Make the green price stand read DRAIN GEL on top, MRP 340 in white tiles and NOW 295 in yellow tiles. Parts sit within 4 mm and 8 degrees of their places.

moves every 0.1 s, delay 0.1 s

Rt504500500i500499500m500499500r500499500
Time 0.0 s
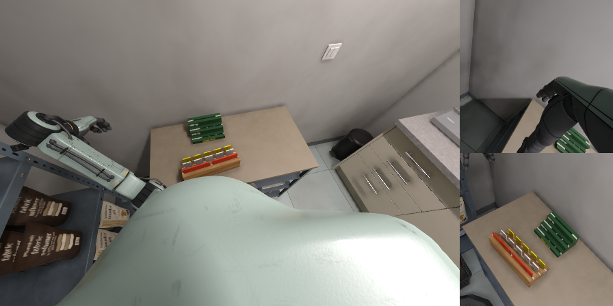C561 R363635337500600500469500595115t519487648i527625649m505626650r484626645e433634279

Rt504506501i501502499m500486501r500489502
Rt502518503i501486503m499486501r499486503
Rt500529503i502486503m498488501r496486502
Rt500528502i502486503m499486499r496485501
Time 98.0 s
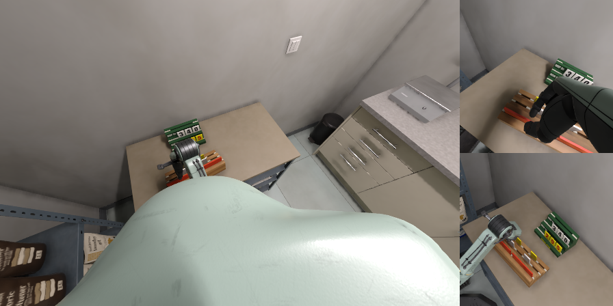C561 R437679321491593464451528583002t525531649i527560647m507543587r488540581e492664253

R501523500500501499500
R501524499
R500518499501500500500
R500510500
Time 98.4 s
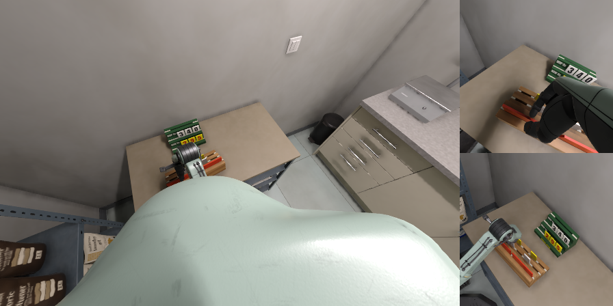C561 R437686321492593463452529583002t525531649i527560647m507543587r488540581e493664249

hold
hold
R500500500
Rt499506500i500498498
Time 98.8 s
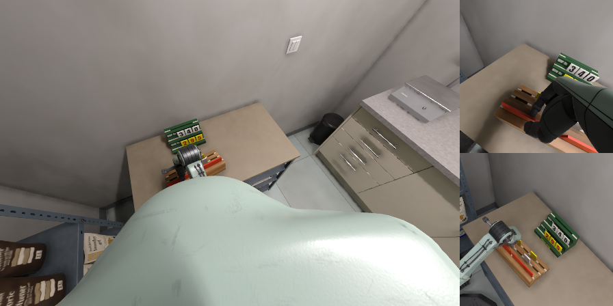C561 R437689321492593464452528583002t525531649i527560647m507543587r488540581e494664248

Ri500497498
Ri500497498
Rt500502500i500497498
Rt500503500i500495497
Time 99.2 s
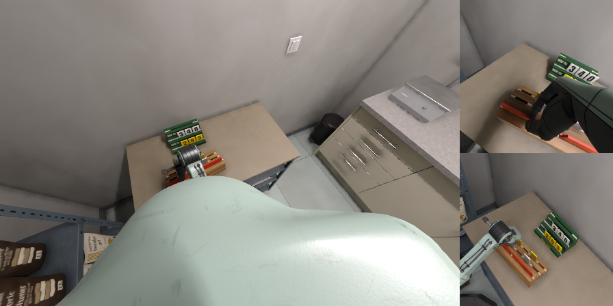C561 R437689321492593464452528583000t524535649i527557645m507543587r488540581e494664248

Rt500504500
Rt500506500
Rt501505500
hold
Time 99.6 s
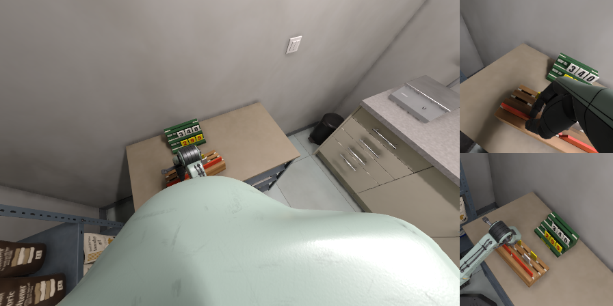C561 R437689321492593464452528583000t524536650i527556644m507543587r488540581e494664248

Rt501502499
hold
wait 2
R500490500
R499480501500499500500
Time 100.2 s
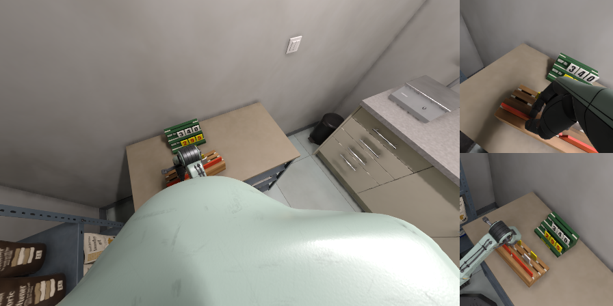C561 R437689321492593464452528583000t524536650i527556644m507543587r488540581e494664248

R495477507501494500500
R491479514502489499500
R489485520503486498500
R488491523503483498500
